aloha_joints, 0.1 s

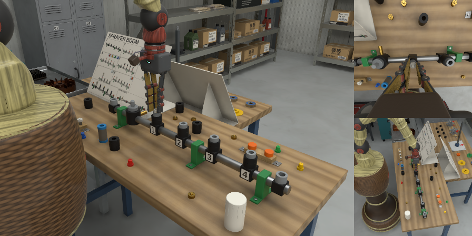R joints -5 10 39 107 0 23 -7, 471 41 138, 0 0 -100, 21 -98 0, 17. Torso joints 316. Base. Camera -4 -799 558, 50 75 -43, 83 -55 0
[-0.091, 0.179, 0.689, 1.866, -0.001, 0.407, -0.121, 0.13, 0.316, 0.000, 0.000, 0.000]

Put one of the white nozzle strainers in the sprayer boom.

[-0.091, 0.179, 0.690, 1.867, -0.002, 0.406, -0.120, 0.26, 0.316, 0.000, 0.000, 0.000]
